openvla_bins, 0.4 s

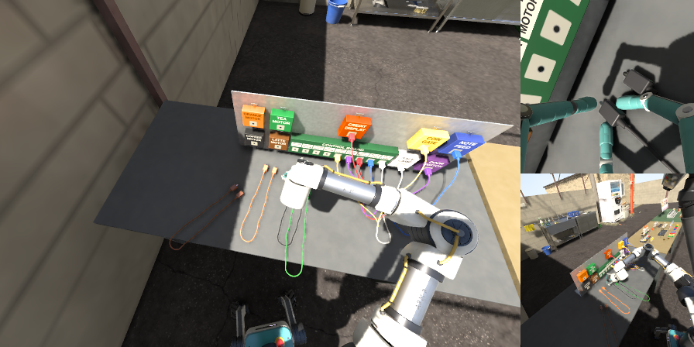R 168 -18 838, 22 -27 94, -21 93 31, 27, tips 0 -21 199, 17 9 199, -17 9 199. Base. Camera 751, 0 -46 -89

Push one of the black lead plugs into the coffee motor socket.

128 128 128 128 128 128 25 128 131 128 129 129 129 127 129 129 128 128 128
